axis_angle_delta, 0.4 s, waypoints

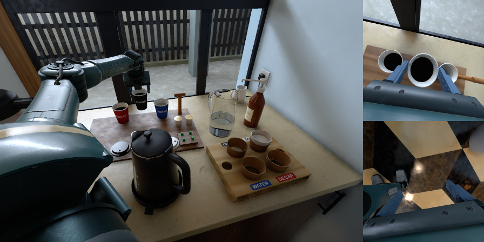R 91 -360 488, 0 -1 -100, 2 -100 1, 110. L 496 736 1038, 28 42 -87, 84 -54 1, 75. Base. Head 44 37. Camera 92 61 1421, 58 56 -60, 69 -72 0

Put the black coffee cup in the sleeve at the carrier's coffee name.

right position: 0.0 0.0 0.0
left position: 1.1 -6.5 4.2; rotation: -0.01 0.02 1.00 3.7; gripper: 7.2
base: 0.0 0.0 0.0
